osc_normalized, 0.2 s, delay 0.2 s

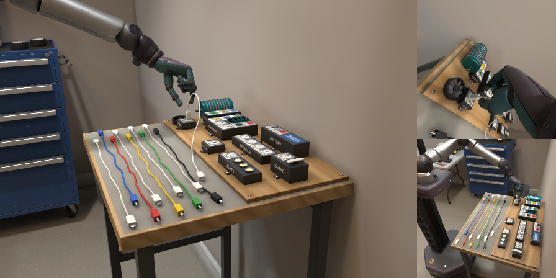R 631 207 907, 7 -46 -88, 100 1 8, 8, tips 15 31 124, 15 64 125, 6 44 74, -10 39 64, -22 39 58. Base. Camera 265 -842 1190, 36 87 -34, 92 -39 -2

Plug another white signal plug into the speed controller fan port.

[-0.147, -0.221, 0.069, -0.058, 0.015, -0.033, 0.84, 0.000, 0.000, 0.000, 0.000, 0.000, 0.000, 0.000, 0.000, 0.000, 0.000, 0.000, 0.000, 0.006, -0.001, 0.003, 0.000, 0.000, 0.000]
